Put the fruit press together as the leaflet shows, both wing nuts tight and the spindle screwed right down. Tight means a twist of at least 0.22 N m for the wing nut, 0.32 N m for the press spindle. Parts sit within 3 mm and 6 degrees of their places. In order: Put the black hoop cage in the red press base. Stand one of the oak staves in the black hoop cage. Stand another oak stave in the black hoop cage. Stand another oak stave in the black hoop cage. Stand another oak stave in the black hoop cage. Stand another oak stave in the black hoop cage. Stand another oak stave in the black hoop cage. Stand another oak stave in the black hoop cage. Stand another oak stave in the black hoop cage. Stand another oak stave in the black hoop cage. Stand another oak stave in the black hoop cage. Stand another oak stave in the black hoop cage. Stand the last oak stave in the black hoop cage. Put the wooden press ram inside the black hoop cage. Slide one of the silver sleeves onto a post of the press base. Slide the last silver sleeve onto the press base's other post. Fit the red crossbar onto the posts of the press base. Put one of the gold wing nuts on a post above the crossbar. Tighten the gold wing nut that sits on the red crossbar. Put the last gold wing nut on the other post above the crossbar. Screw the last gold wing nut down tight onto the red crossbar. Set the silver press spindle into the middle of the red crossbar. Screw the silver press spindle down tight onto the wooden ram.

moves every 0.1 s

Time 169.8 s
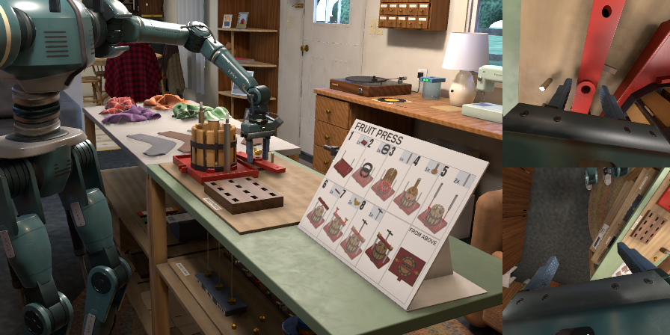C515 R414499538500600500545500590110e341459521 L508619697500600501417501444052e455520726

L500507500
L500504500
hold
hold
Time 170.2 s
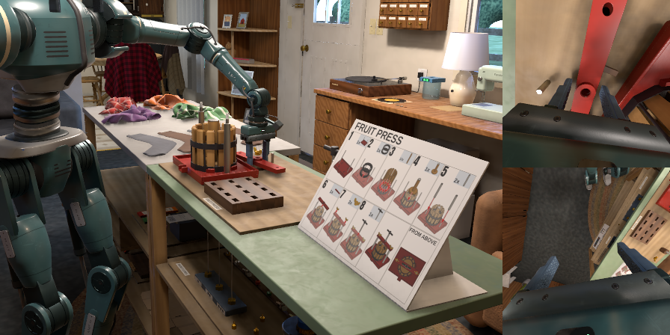C515 R414499538500600500545500590110e341459521 L508620697500600501417501444052e456521725

L500499501500500500460
L500499501500500500460
L500500500500500500460
L500500499500500500461
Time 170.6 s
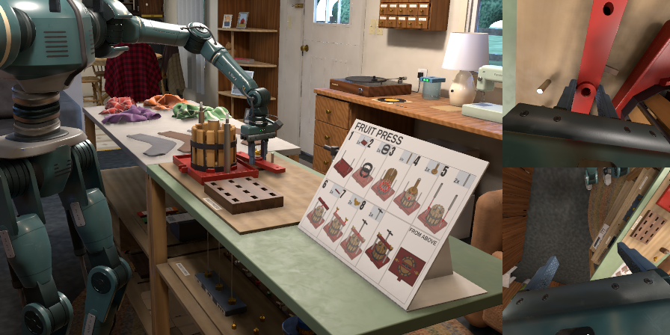C515 R414499538500600500545500590110e341459521 L508620697500600501417501444036e456521725

hold
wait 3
L501491500
L500480500
L499463499500501499500
